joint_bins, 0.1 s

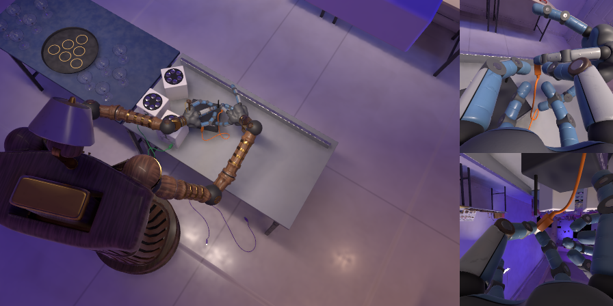R joints 78 35 -52 94 85 -83 -104, 703 -456 1024, 57 67 -48, -34 71 61, 2, tips 0 -12 178, 115 0 177, 1 10 178, -118 0 177. L joints 3 55 -92 97 -15 -50 -126, 652 -391 1039, 68 -69 -24, -10 -42 90, 34, tips 0 27 179, 27 0 179, 0 -27 179, -26 0 179. Torso joints 401. Base. Camera -277 -612 2877, 35 3 -93, 22 -97 5

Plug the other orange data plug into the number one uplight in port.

128 126 129 129 131 129 124 0 128 128 128 128 128 128 128 128 128 128 128 128 127 128 128 126 127 129 129 44 128 128 128 128 128 128 128 128 128 128 128 128 128 128 128 128
